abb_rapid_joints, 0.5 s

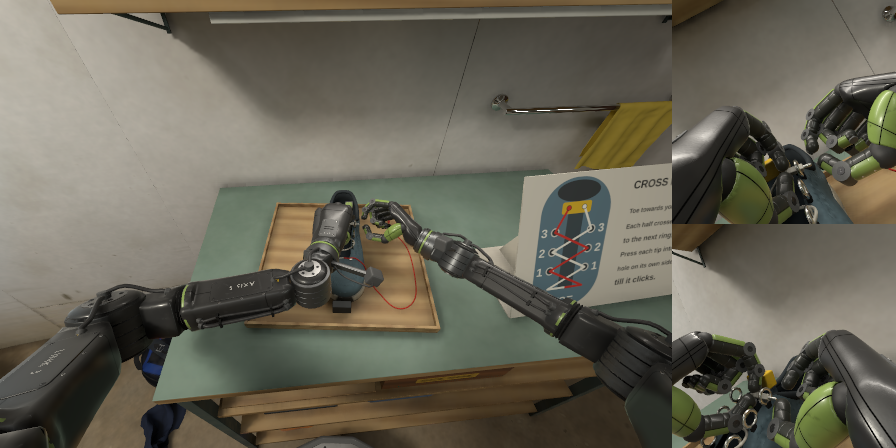R joints 45 39 -66 79 9 21 102, 570 -48 107, 9 94 -32, 87 8 48, 3, tips 17 34 107, 18 60 108, 6 44 74, -10 40 66, -21 39 59. L joints 52 24 -81 103 -27 -63 92, 568 -19 112, 69 -23 -69, -69 7 -72, 0, tips 17 -37 107, 19 -53 108, 7 -45 62, -11 -43 56, -22 -42 51. Torso joints 381. Base. Camera 104 1 572, 71 1 -71, 2 -100 0
T_ROB_R: MoveAbsJ [45.2,38.5,-66.2,79.5,8.7,21.4,102.0], vmax, fine, tool0;
T_ROB_R: g_MoveTo 2.6;
T_ROB_R: Set_thumb [17.5,34.3,106.8];
T_ROB_R: Set_index [17.9,60.5,108.4];
T_ROB_R: Set_middle [6.5,43.5,74.3];
T_ROB_R: Set_ring [-9.8,40.0,65.8];
T_ROB_R: Set_little [-21.1,39.3,59.5];
T_ROB_L: MoveAbsJ [52.1,23.7,-80.8,103.1,-27.2,-63.4,91.9], vmax, fine, tool0;
T_ROB_L: g_MoveTo 0.0;
T_ROB_L: Set_thumb [17.2,-36.6,106.9];
T_ROB_L: Set_index [19.4,-52.9,107.9];
T_ROB_L: Set_middle [6.7,-44.8,62.2];
T_ROB_L: Set_ring [-10.5,-43.3,55.6];
T_ROB_L: Set_little [-22.0,-41.5,51.0];
Set_torso [381.2];
Set_base [0.0,0.0,0.0];

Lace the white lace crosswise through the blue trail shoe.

T_ROB_R: MoveAbsJ [43.4,38.4,-64.3,81.6,9.2,18.2,100.7], vmax, fine, tool0;
T_ROB_R: Set_index [17.9,60.3,108.3];
T_ROB_R: Set_middle [6.4,43.9,74.7];
T_ROB_R: Set_ring [-9.9,40.2,65.2];
T_ROB_R: Set_little [-21.7,39.5,59.0];
T_ROB_L: MoveAbsJ [52.0,23.3,-80.8,102.8,-27.4,-63.5,91.9], vmax, fine, tool0;
T_ROB_L: Set_thumb [19.1,-47.1,101.1];
T_ROB_L: Set_index [20.9,-43.6,102.3];
T_ROB_L: Set_middle [6.7,-44.8,62.1];
T_ROB_L: Set_ring [-10.8,-43.7,55.3];
T_ROB_L: Set_little [-21.5,-41.5,51.1];
Set_base [0.1,0.0,0.0];
